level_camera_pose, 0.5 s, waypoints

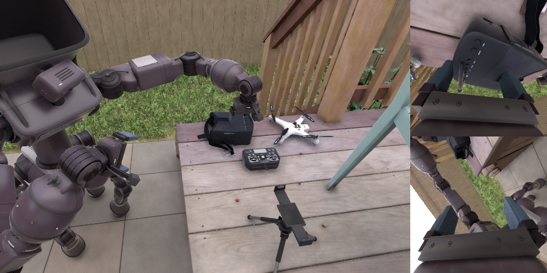R -223 500 534, 31 52 80, -31 85 -43, 93. L 181 614 893, -4 98 17, -98 0 -21, 94. Camera 1483, 1 63 78, 100 -2 0
R444625384531552580469585457093 L545654473496598517402500479094

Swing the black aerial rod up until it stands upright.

R444625383 L551653475492587548401500484052
